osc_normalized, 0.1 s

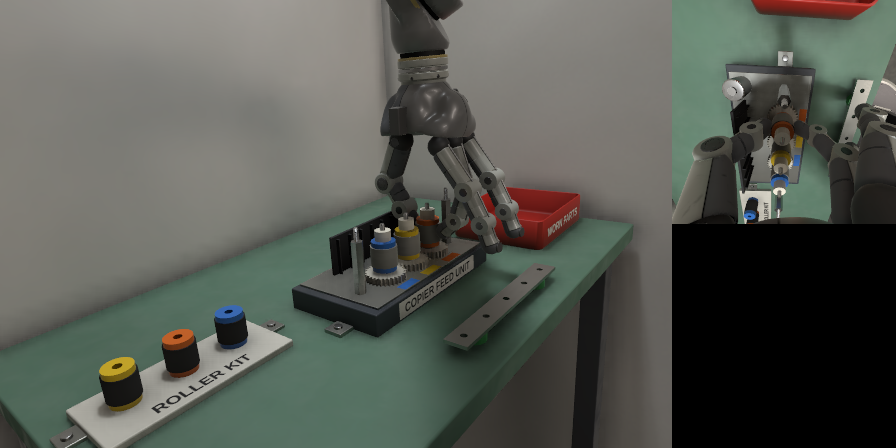R 630 -132 75, -1 0 -100, -98 -21 1, 26, tips 0 -27 175, 30 100 174, 0 22 178, -30 100 174. Camera 180 319 276, 79 -54 -30, -58 -81 -9

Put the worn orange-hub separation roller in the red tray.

[0.001, 0.000, 0.010, 0.000, 0.000, 0.000, 0.86, 0.000, 0.021, -0.011, 0.000, 0.000, 0.000, 0.000, -0.031, -0.025, 0.000, 0.000, 0.000]
